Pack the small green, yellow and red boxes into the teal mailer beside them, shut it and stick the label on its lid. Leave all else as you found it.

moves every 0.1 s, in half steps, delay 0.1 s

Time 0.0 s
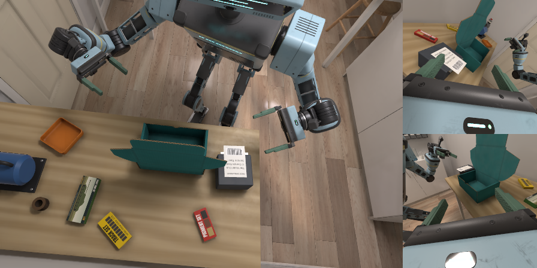C567 R441681371580522445446486417110e422721452 L563681328407523473467472590110e642732378

hold
R494490500
R481474500
R466450499
R454430497
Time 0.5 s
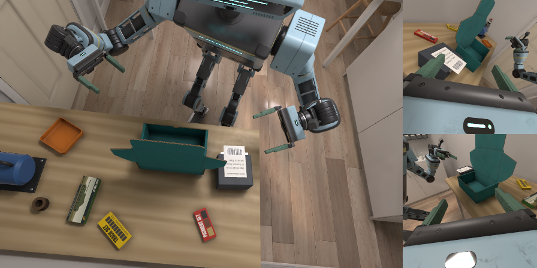C567 R439677371581522445446487417110e421719452 L563681328407523473467472590110e642732378

R448420497
R446418497
R454428499
R466450499
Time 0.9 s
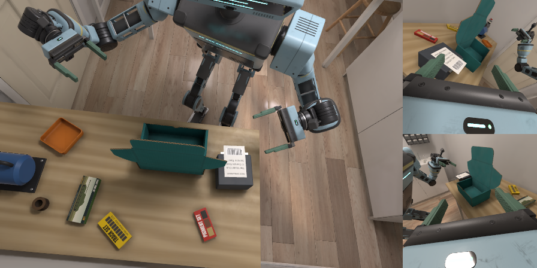C567 R428660371581522445447487416110e413706445 L563681328407523473467472590110e642732378

R482472498
R492490499
R498498499
R500500500
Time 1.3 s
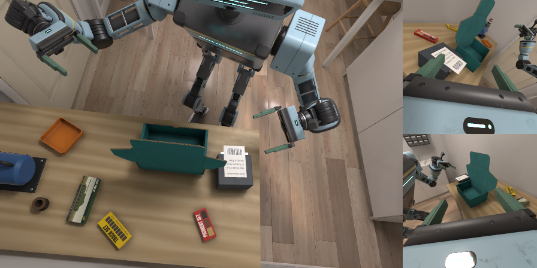C567 R424654371581522445447487416110e410699443 L563681328407523473467472590110e642732378

hold
R500494500e497492509 L500494500e518484504
R502478501e491466527 L500478500e540456507
R501464503e487446538 L501466503e549434510
R499462502e488442534 L502464501e545432511
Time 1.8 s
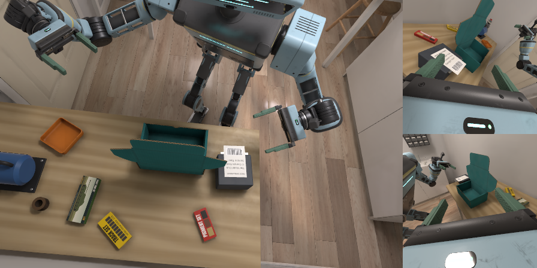C567 R424653370581522445447487417110e409696445 L562680328407523473467472590110e646727379

R498474499e493454527 L501472498e539440509
R499490497e493472521 Le532458506
hold
hold
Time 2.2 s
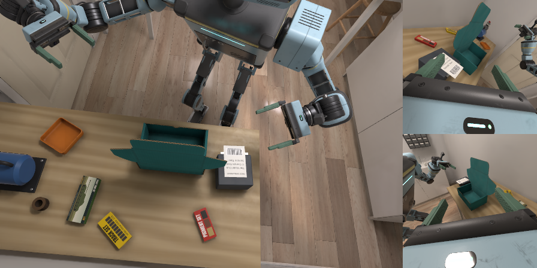C567 R424646371581522445447486417110e407686451 L563673328407523473467472590110e655714381

hold
hold
hold
B506497508
B518490523
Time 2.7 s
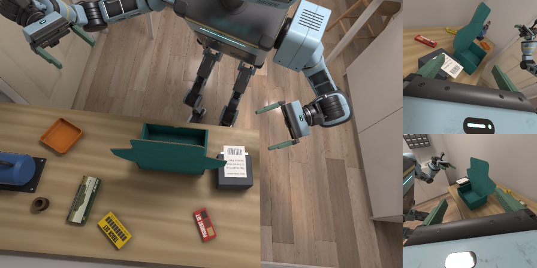C567 R424646371581522445447487417110e407686452 L563673328407523473467472590110e656714381

B532483540
B543478553
B549476561
B551475565
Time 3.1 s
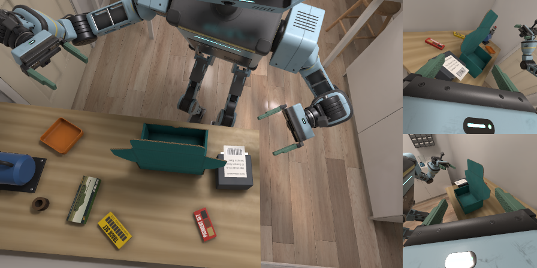C567 R423646349586522454456486411110e397686428 L565673322410523463458472586110e652714384

B550475563
B543478554
B533483542
B520490525
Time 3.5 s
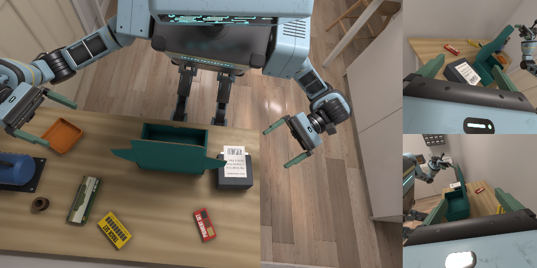C567 R426647311593522471473487405110e387686384 L571673310418523447442472577110e645714388

B507497510
R503496505
L501498504
hold
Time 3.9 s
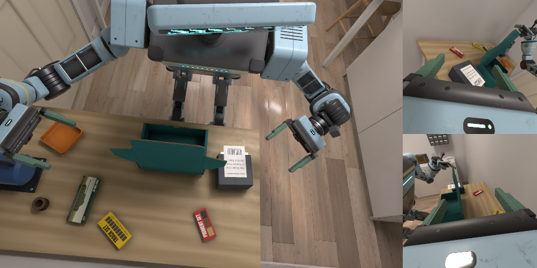C567 R429646303594522475478487403110e386686373 L574673308421523443439472574110e644714389

hold
hold
hold
R499512496506508502482
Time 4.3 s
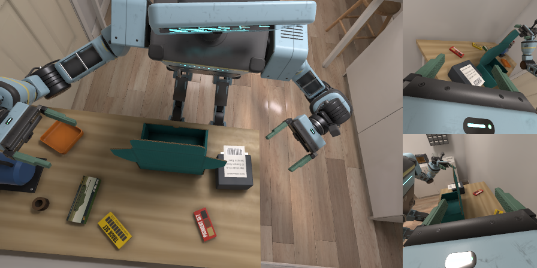C567 R429646303594522475477487404110e386686374 L573673309421523443439472574110e644714389

R497526491513518506500
R494540485520530511500
R491548482525538513500
R492554480529542514500
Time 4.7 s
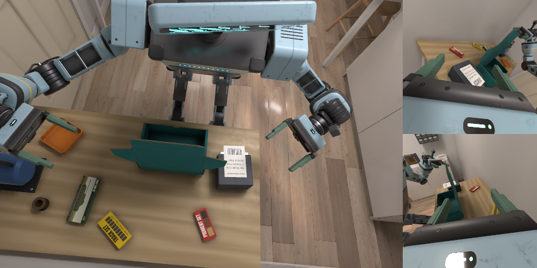C567 R428651301589529465465494406092e384686379 L573673308421523443439472574110e644714389

R490558480529542514500
R490558480529544514500
R489558482531544515500
R489556484529542514500
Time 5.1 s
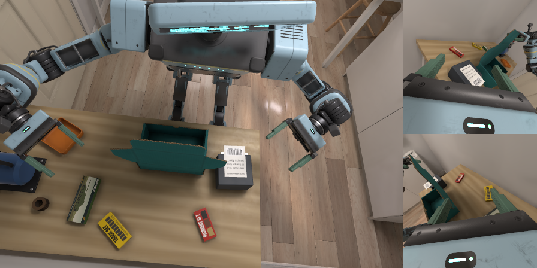C567 R426664296571547447437508422092e379682388 L573673309421523443439472574110e644714389

R486556485529542514500
R486558485531544515500
R488558485531544515500
R489556488529544514500
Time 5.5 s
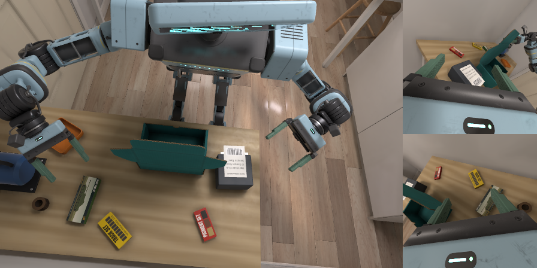C567 R423676293546567441415514449092e377677390 L573673309421523443439472574110e644714389

R487556489529544514500
R487556489531542515500
R489556490531542515500
R490554492528542516500
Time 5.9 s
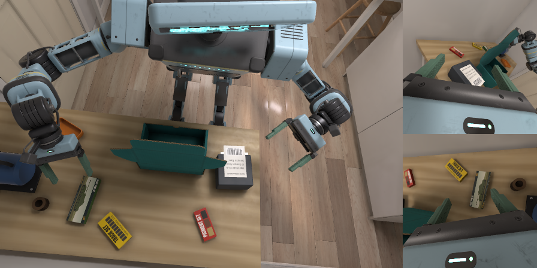C567 R421689290520583448402512482092e380678381 L573673309421523443439472574110e644714389

R490550492527540513500
R491540495521532511500
R495528496515522507500
R498514499507512504500
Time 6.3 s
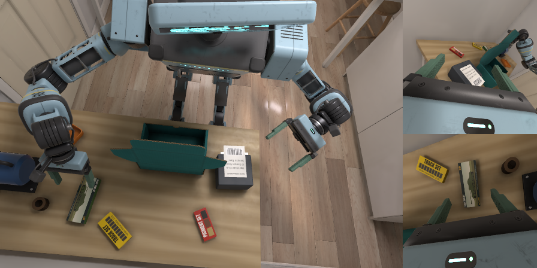C567 R419699289498593462401502512092e386681371 L573673308421523443439472574110e644714389

hold
hold
hold
R500516494
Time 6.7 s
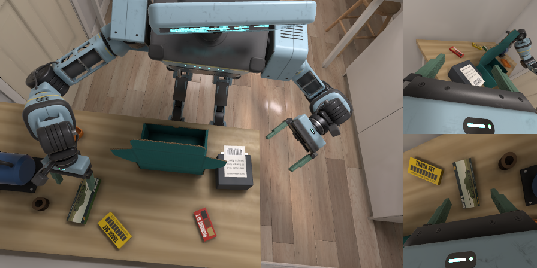C567 R418701289494594466401500517092e387681369 L573673309421523443439472574110e644714389

R502532488501500498500
R505548480503502499500
R504554476
R503552478
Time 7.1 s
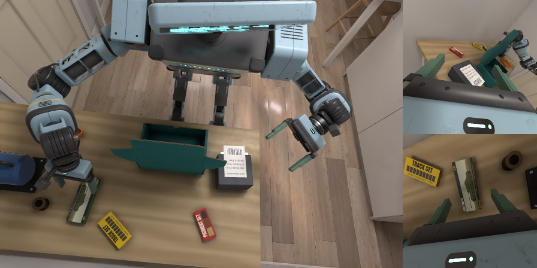C567 R419707286494594466402500518092e388684368 L573673309421523443439472574110e644714389

R499544483
R500538487
R500536487
R498530489
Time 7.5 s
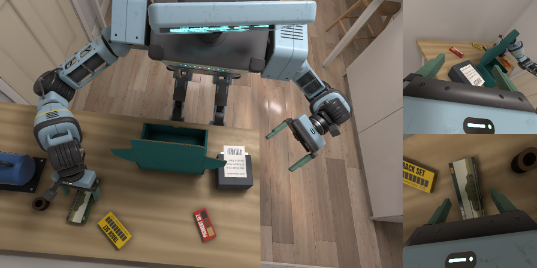C567 R419717282494594467402500518092e390687367 L573673309421523443439472574110e644714389

R497526491500502500462
R499514496
R501506498
hold
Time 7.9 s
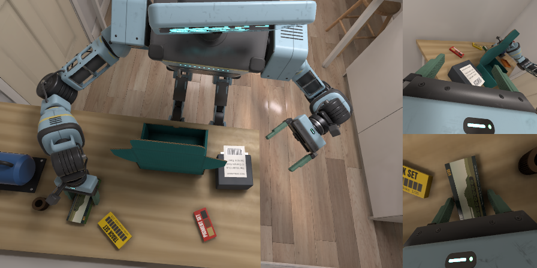C567 R419723280494594467402500519078e391689367 L573673309421523443439472574110e644714389

hold
R500482500500500500495
R501462504500496500495
R499448529503486499504
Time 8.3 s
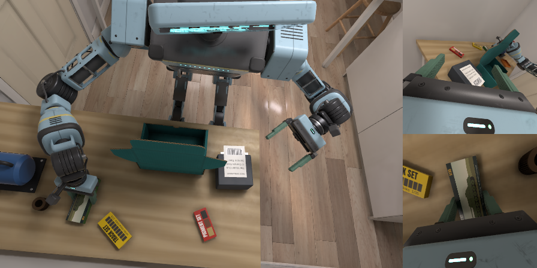C567 R419722280494594467402500519057e391689367 L573673309421523443439472574110e644714389

R499448559505474497500
R502454583508464496500
R505464597510458495500
R508466602511454493500
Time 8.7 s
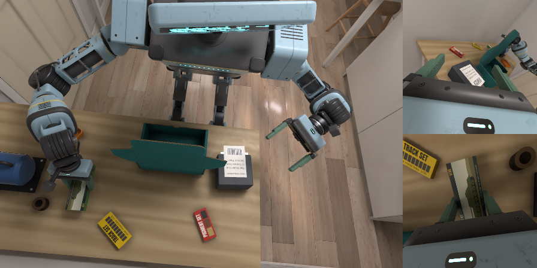C567 R419711291501595469400501501056e385684374 L573673309421523443439472574110e644714389

R512462601509452492500
R519458599507450492500
R526454597507450492500
R535450590505448491500
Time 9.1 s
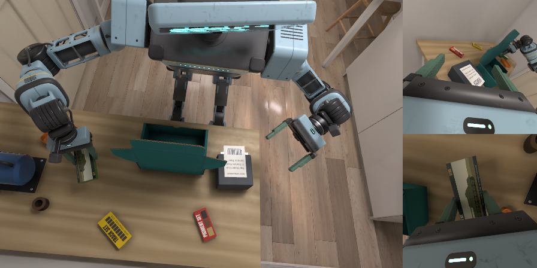C567 R421703313515596477406507467056e377675389 L573673309421523443439472574110e644714389

R546448583503446491500
R562448574501446490500
R574452561499448491500
R589460543496448492500
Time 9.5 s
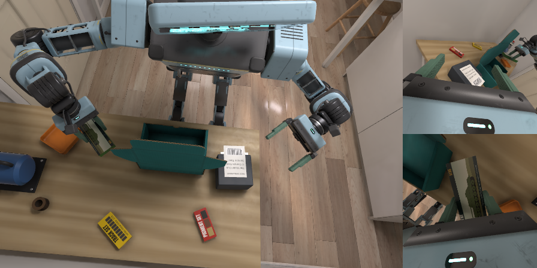C567 R431692331528595487426513434056e375669396 L573673309421523443439472574110e644714389

R597470524492452493500
R603484507491458497500
R604496497490462499500e543518398
R604508486489466501500e547506404
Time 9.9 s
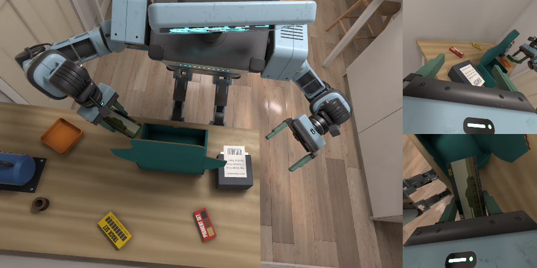C567 R451685337535594493454511412056e380675380 L573673309421523443439472574110e644714389

R602514480487470500500e557512407
R599522474487474500500
R596528471487476502500
R590532471488480504500
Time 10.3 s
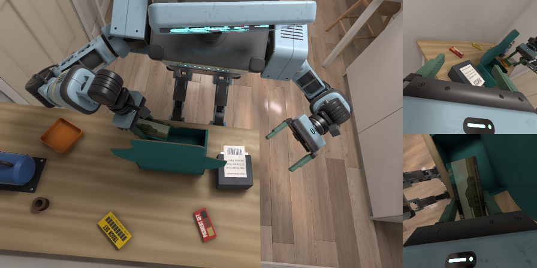C567 R471687334535593494474504404056e393678359 L573673309421523443439472574110e644714389

R581532472489482502500
R560524478491486501500
R539518484493492502500
R520508492497496501500
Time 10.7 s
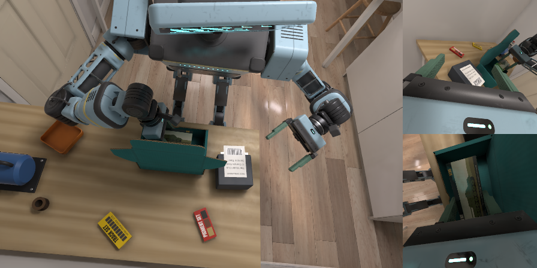C567 R491695328534594491490494401056e407683346 L573673308421523443439472574110e644714389

R505502497
hold
hold
R499514497
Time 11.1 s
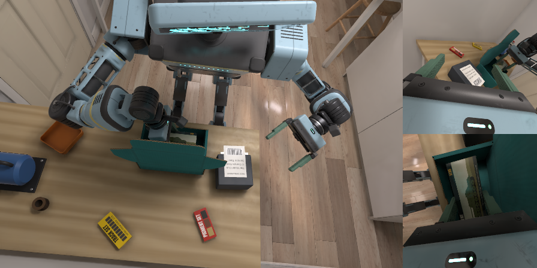C567 R493696327534594491492493401056e409683345 L573673309421523443439472574110e644714389

R499532496
R497550495
R497562495498498499500
R496568492
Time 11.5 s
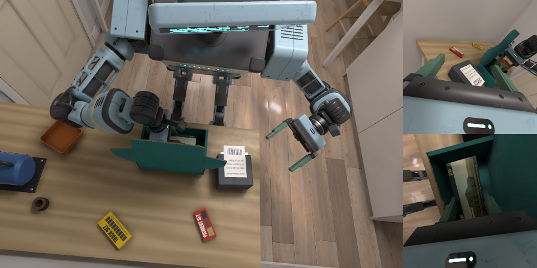C567 R493700326534594491492493401056e408687347 L573673309421523443439472574110e644714389

R496564492
R497552495
R499538496
R499528497
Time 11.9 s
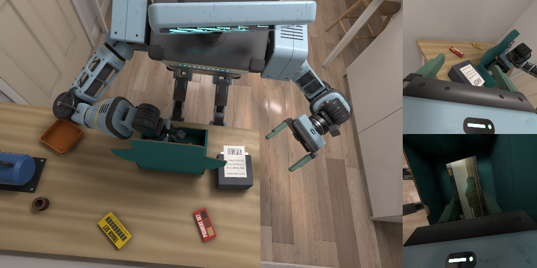C567 R492715324534594491493493401056e406694353 L573673309421523443439472574110e644714389

R500520500500500500516
R500510500
hold
hold
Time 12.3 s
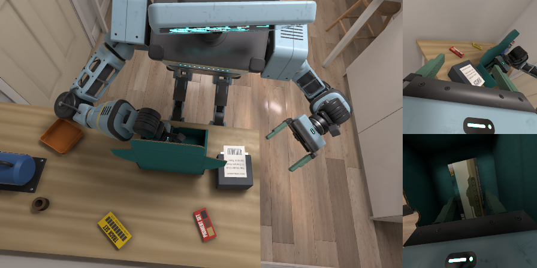C567 R492720324534594490492493401072e406696354 L573673309421523443439472574110e644714389

hold
hold
R499480502
R501456504
R501428509
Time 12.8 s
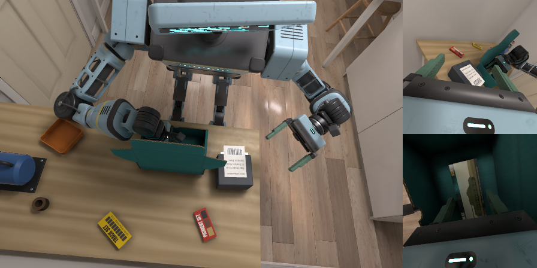C567 R492719324534594491492493401072e406695354 L573673309421523443439472574110e644714389

R500410513500500500514
R492398512501502498500
R480400516502502494500
R455416521501504485500
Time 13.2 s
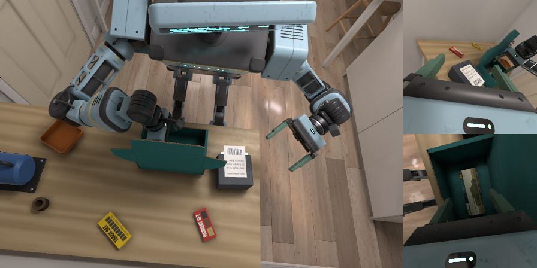C567 R491697327535593490491493401086e407686348 L573673309421523443439472574110e644714389

R431432523501508477500
R415444522504510476500
R409450518504512476500e414482606
R408454511504514476500
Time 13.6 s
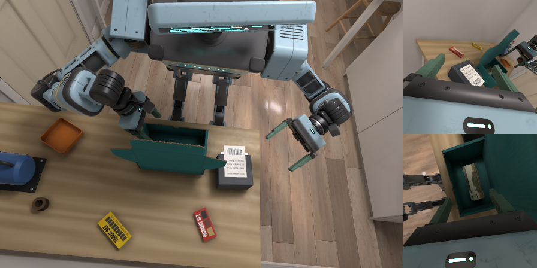C567 R476683332549587489484496401086e393681359 L573673309421523443439472574110e644714389

R407456507506516477500
R403462499508518477500
R400470490507520479500
R400480472510524484500
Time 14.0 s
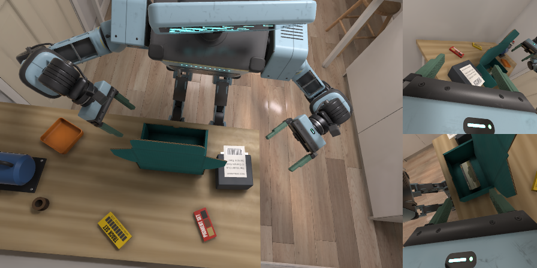C567 R455674332562577485472504404086e379675384 L573673309421523443439472574110e644714389

R407492456512526489500
R419508435513526494500
R433522418513526500500
R455536407513524506500
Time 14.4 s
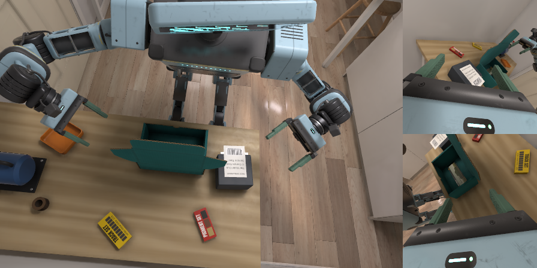C567 R436673321564574480455515412086e375671395 L573673309421523443439472574110e644714389

R477544399511522512500
R495548397509520518500
R507548397506516519500
R515548399504514520500
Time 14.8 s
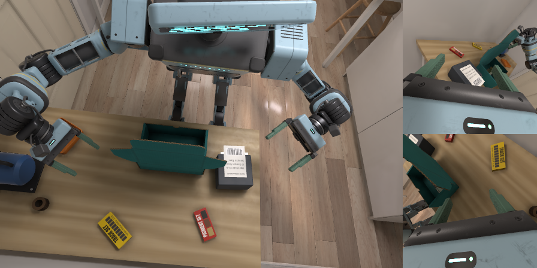C567 R431682300554581477441517421086e381677379 L573673309421523443439472574110e644714389

R523548402503512522500
R529548402503510522500
R533546403501510522500
R536542407499508523500
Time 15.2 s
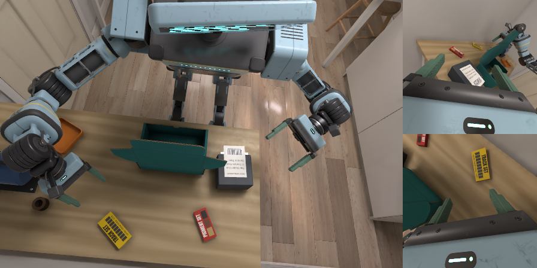C567 R435693279540588476433511427086e392679361 L573673309421523443439472574110e644714389

R536538413499506521500
R529528434499504516500
R522520455498504512500
R513510475497502508500
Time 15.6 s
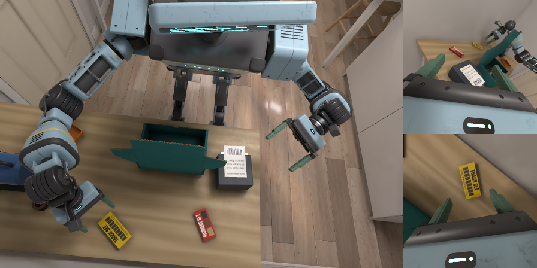C567 R441700265529592475429503429086e404678347 L573673308421523443439472574110e644714389

hold
R503498499
hold
hold
